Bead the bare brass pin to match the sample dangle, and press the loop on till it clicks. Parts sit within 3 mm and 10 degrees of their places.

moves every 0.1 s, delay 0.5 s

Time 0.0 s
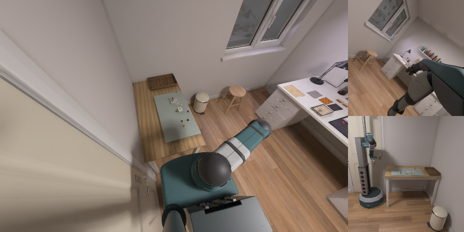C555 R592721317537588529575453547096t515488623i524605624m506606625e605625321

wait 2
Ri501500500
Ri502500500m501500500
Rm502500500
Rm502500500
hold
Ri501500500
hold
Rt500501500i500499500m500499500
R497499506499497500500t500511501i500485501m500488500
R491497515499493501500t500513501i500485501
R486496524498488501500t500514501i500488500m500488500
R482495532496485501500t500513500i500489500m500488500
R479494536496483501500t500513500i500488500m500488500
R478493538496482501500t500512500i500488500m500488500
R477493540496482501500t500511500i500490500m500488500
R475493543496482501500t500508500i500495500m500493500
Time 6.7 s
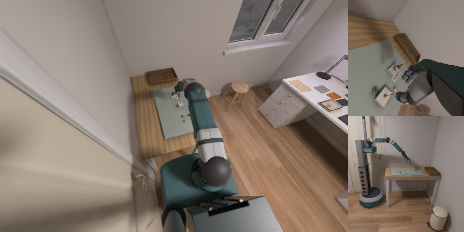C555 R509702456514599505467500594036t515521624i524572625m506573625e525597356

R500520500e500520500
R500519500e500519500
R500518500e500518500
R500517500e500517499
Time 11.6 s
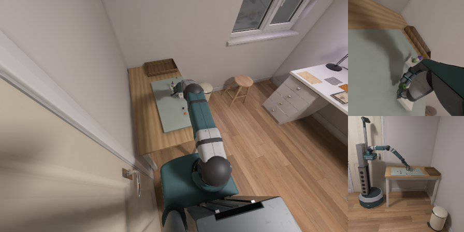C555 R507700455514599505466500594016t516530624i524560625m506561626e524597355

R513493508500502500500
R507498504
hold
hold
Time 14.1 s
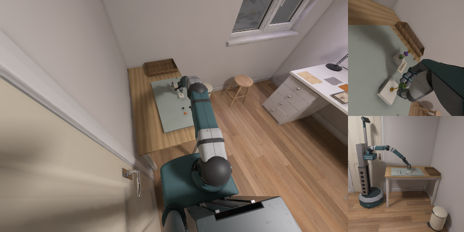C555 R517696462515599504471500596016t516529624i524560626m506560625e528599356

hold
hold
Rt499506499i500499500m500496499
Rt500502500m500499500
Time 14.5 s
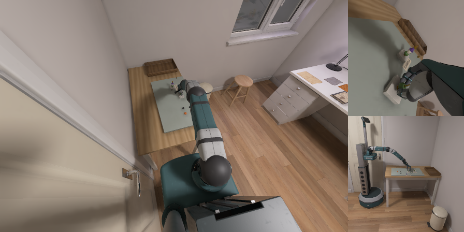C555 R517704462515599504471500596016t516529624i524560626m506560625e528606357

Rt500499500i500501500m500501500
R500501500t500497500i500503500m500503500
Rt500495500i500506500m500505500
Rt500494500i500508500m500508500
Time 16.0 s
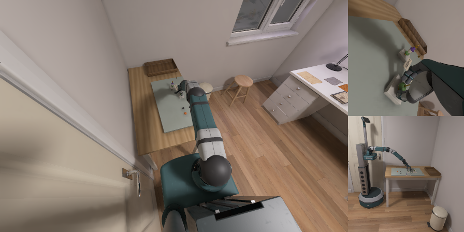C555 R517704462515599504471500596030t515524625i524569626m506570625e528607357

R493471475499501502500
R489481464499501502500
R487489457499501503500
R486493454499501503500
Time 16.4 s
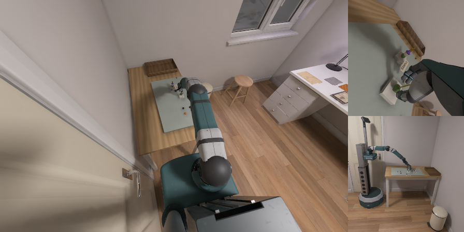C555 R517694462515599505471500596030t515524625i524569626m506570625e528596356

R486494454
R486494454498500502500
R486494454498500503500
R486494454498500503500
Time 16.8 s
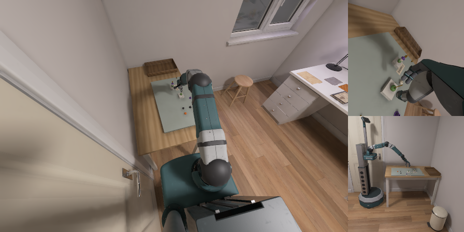C555 R513683450512599504472499596030t515524625i524569626m506570625e527576349

R486494454498500503500
R486494454498500503500
R485494455498499503500
R486494456
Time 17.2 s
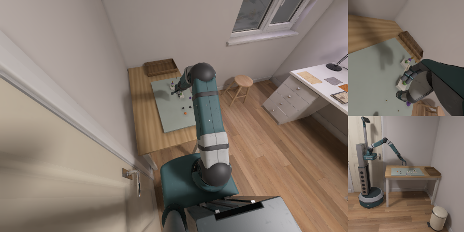C555 R507680430508600503473499596030t515524625i524569626m506570625e524562340

R487494459498499502500
R489495467499499502500
R491497476499499502500
R495499487
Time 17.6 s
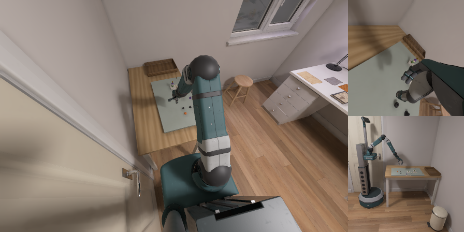C555 R502677410504600502473499596030t515524625i524569626m506570625e522551331

hold
hold
hold
B500500499
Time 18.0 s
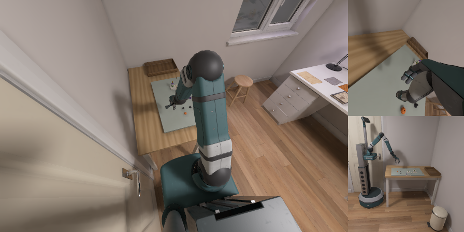C555 R497674394500600501471499596030t515524625i524569626m506570625e521545324

B500500494
B500500487
B500500480
B500500474
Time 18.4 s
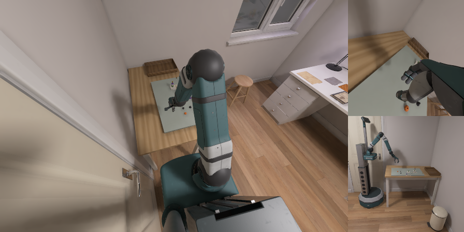C555 R496674391500600500471500596030t515524625i524569626m506570625e521545323

B500500467
B500500461
B500500455
R501500500 B500500450
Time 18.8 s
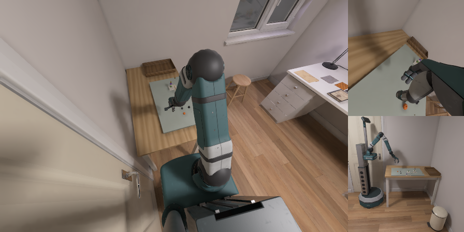C555 R496674391500600500471500596030t515524625i524569626m506570625e520545323

B500500444
R501500501500500500500 B500500440
B500500435
B500500431
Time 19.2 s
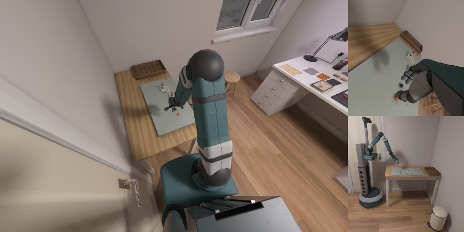C555 R496674391500600500471500596030t515524625i524569626m506570625e520545323

B500500427
B500500424
B500500421
R501499500 B500500419
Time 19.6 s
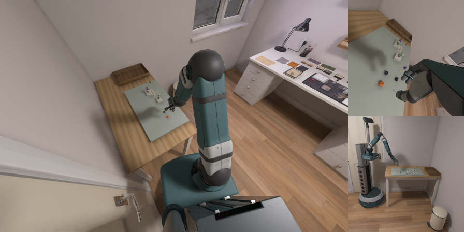C555 R496674392500600500471500596030t515524625i524569626m506570625e521545324

B500500417
B500500416
B500500415
B500500416
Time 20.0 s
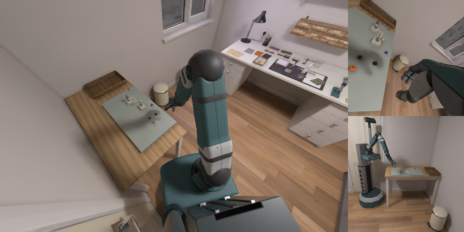C555 R496674392500600500471500596030t515524625i524569626m506570625e521545324

B500500416
B500500417
B500500417
B500500420
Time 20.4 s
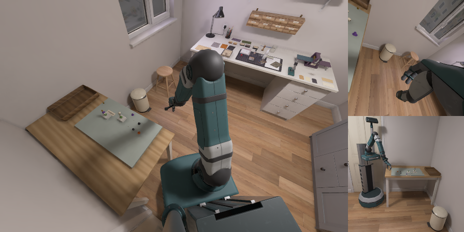C555 R496674392500600500471500596030t515524625i524569626m506570625e521545323

B500500423
B500500426
B500500429
B500500433
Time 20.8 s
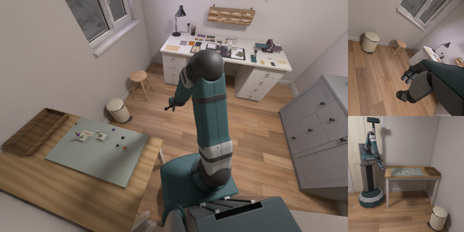C555 R496674392500600500471500596030t515524625i524569626m506570625e519545323

R500500500 B500500437
B500500442
B500500448
B500500454
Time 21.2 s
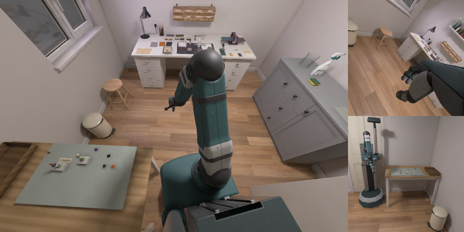C555 R496674392500600500471500596030t515524625i524569626m506570625e519545323

R500500499 B500500459
B500500465
R500500500 B500500472
B500500478
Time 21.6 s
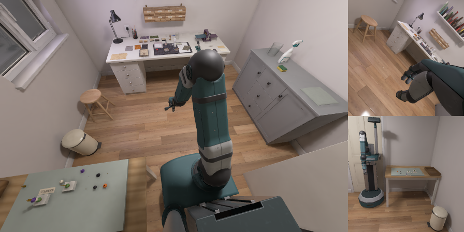C555 R496674392500600500471500596030t515524625i524569626m506570625e519545323

B500500484
R499500500 B500500491
B503500497
B512500500
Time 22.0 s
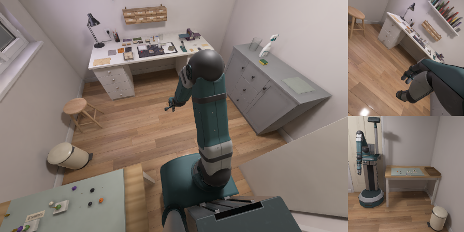C555 R496674391500600500471500596030t515524625i524569626m506570625e521545323

B527500500
B541500500
B551500500
B555500500
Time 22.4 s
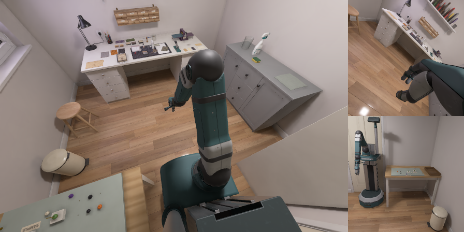C555 R496674392500600500471500596030t515524625i524569626m506570625e520545324

B553500499
B545500499
B534500500
B518500500
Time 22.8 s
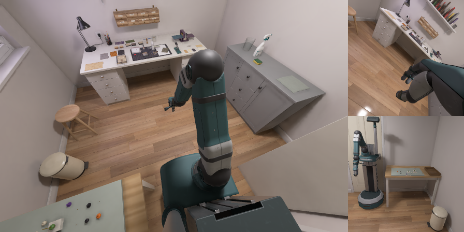C555 R496674391500600500471500596030t515524625i524569626m506570625e521545323

B508500503
B509500513
B517500527
R499502502 B527501540
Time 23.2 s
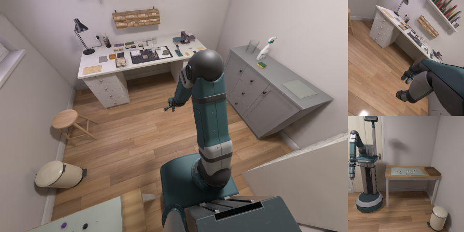C555 R496675391500600500471500596030t515524625i524569626m506570625e521545321

R499501501 B535502551
R499500500 B542502560
R499500500 B547503566
B550503572
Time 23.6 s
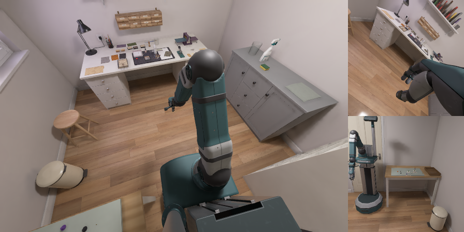C555 R496674392500600500471500596030t515524625i524569626m506570625e520545324

B552504574
B553504575
R499500500 B551504572
B547503566
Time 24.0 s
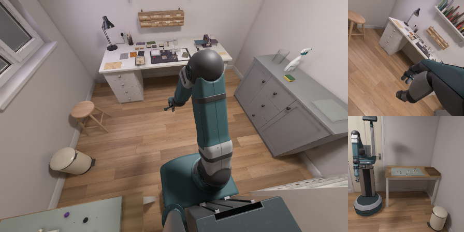C555 R495674392500600500471500596030t515524625i524569626m506570625e522545322

B543503560
B537502552
B529502540
R501499499 B521501528
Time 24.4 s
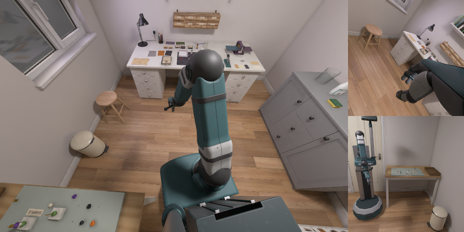C555 R495674391500600500471500596030t515524625i524569626m506570625e520545323

B511501515
R502499499 B505501508
B508501512
B518501525
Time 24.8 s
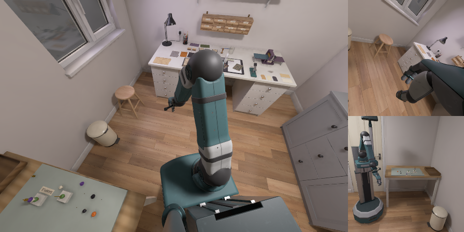C555 R496675391500600500471500596030t515524625i524569626m506570625e521545323

R498501502 B528502537
R498502502 B537502547
B544503555
R499500500 B549503564
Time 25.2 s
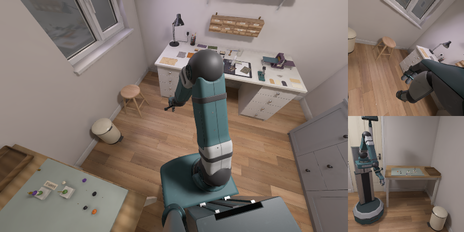C555 R496674392500600500471500596030t515524625i524569626m506570625e520545324

B553504569
B555504572
B555504572
B553504570
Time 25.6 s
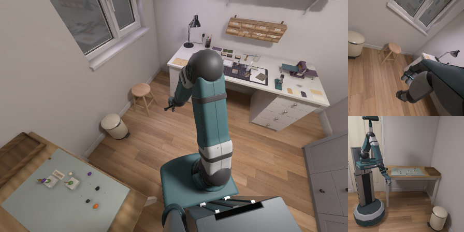C555 R495674392500600500471500596030t515524625i524569626m506570625e520545324

B550503566
B544503557
B537502548
B528502536
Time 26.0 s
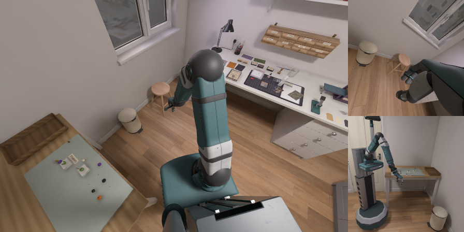C555 R495674391500600500471500596030t515524625i524569626m506570625e520545323

R501499499 B518501522
B508501509
R501499499 B505501507
B511501517
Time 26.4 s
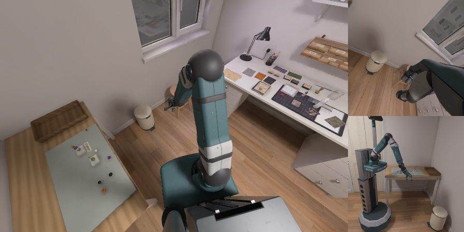C555 R495674391500600500471500596030t515524625i524569626m506570625e522545321

B521501530
B530502538
B539502546
R499500500 B546502554
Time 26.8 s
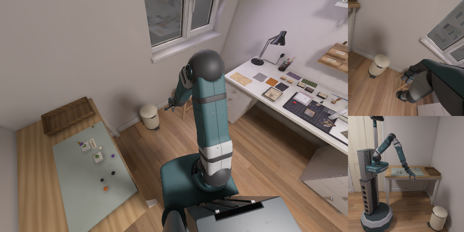C555 R496674392500600500471500596030t515524625i524569626m506570625e520545324

B551503562
B555504569
B558504572
B558504572
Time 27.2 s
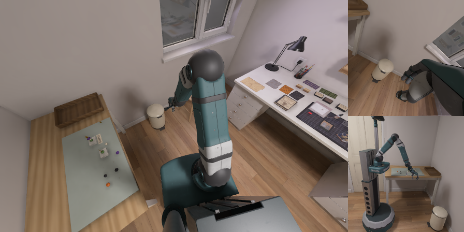C555 R496674391500600500471500596030t515524625i524569626m506570625e522545322

B556504571
B553503567
B549503561
B543502554
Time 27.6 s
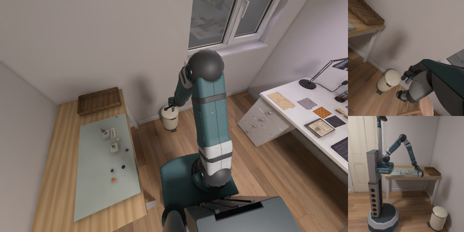C555 R495674391500600500471500596030t515524625i524569626m506570625e520545323

B535501543
B527501533
R501499499 B517500522
B507500509
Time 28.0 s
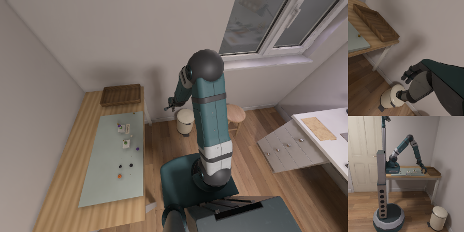C555 R495674391500600500471500596030t515524625i524569626m506570625e520545323

R501499499
hold
hold
hold
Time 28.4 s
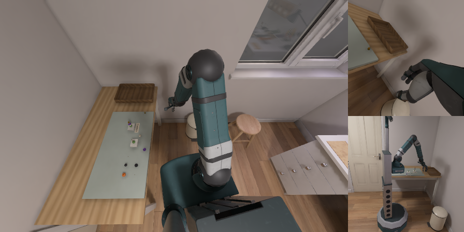C555 R496674391500600500471500596030t515524625i524569626m506570625e521545323

hold
hold
hold
hold
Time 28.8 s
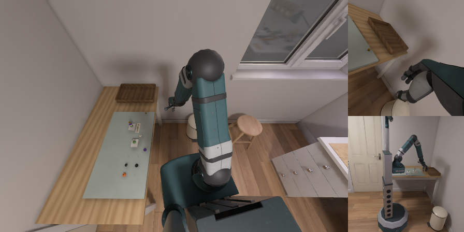C555 R496674392500600500471500596030t515524625i524569626m506570625e521545324

hold
R491504494500498500500t500499500i500501500
R480508487500495500500
R470512481500492500500
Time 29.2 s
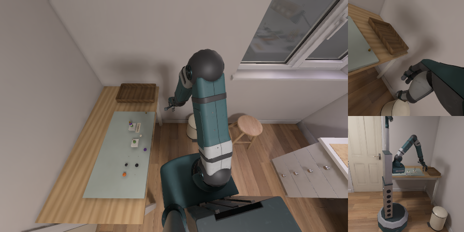C555 R496674392500600500471500596030t515524625i524569626m506570625e521545323

R462516476500490500500
R458517473500489500500
R456517472500488500500
R455518471500488500500
R454518470500488501500
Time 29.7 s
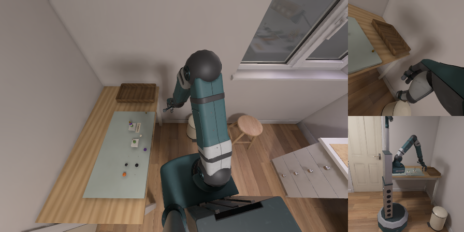C555 R492676389500600500467500595031t515524625i524570626m506570625e518546323

R454518470500488501500
R454518471500488500500
R454518471500488500500
R454517470500488501500
